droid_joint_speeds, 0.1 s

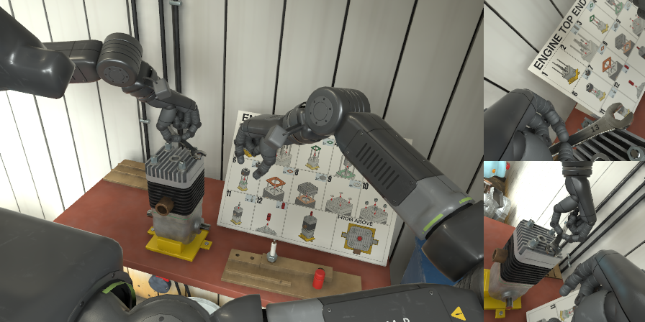R joints 120 69 -89 114 118 -55 -16, 455 -186 271, 13 23 -96, 48 84 26, 17, tips 15 25 124, 15 69 125, 7 43 74, -10 41 66, -21 40 59. L joints 119 25 -88 100 81 -70 50, 522 -12 254, 3 -1 -100, -87 50 -3, 0, tips 17 -37 107, 20 -53 109, 6 -44 66, -10 -42 58, -21 -41 53. Torso joints 187. Base. Camera -108 -326 633, 82 23 -52, 30 -95 5

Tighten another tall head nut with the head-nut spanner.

[0.00, 0.00, 0.00, 0.00, 0.00, 0.00, -0.01, 0.83, 0.000, 0.000, 0.000, 0.000, 0.000, 0.000, 0.000, 0.000, 0.000, 0.000, 0.000, 0.000, 0.000, 0.000, 0.000, 0.09, -0.16, -0.08, 0.01, -0.15, -0.29, 0.64, 1.00, 0.000, 0.000, 0.000, 0.000, 0.000, 0.000, 0.000, 0.000, 0.000, 0.000, 0.000, 0.000, 0.000, 0.000, 0.000, 0.000, 0.000, 0.000, 0.00]
